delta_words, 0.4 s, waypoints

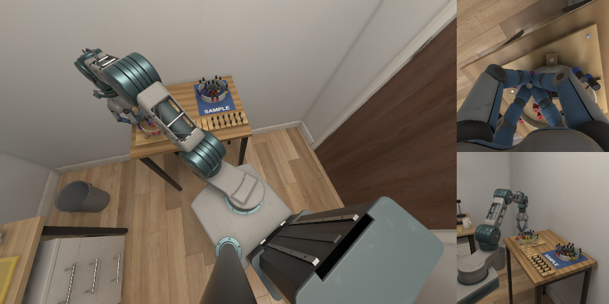R -452 588 479, 2 100 -4, 84 0 55, 6, tips 0 -17 157, 10 0 157, 0 8 151, -13 0 156. Base. Camera 651, 0 89 46, 100 0 0

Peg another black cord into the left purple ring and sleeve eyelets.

R down 15 near 1 tipaway 0 close 6t500528481i459501464m500473478r539501468 B500500500
